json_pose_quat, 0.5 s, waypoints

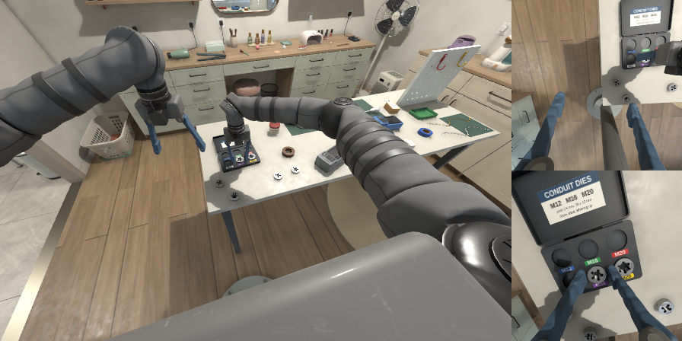R 626 -103 32, 0 0 -100, -8 -100 0, 43. L 537 95 228, 0 0 -100, -21 -98 0, 124. Camera 93 -22 601, 60 -18 -78, -28 -96 0
{"right": {"position": [0.626, -0.103, 0.032], "rotation": [0.001, 0.999, -0.041, 0.002], "gripper": 0.043}, "left": {"position": [0.537, 0.095, 0.228], "rotation": [0.000, 0.994, -0.105, 0.000], "gripper": 0.124}}

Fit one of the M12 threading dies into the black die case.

{"right": {"position": [0.616, -0.091, 0.054], "rotation": [0.002, 0.999, -0.041, 0.002], "gripper": 0.054}, "left": {"position": [0.537, 0.144, 0.228]}}
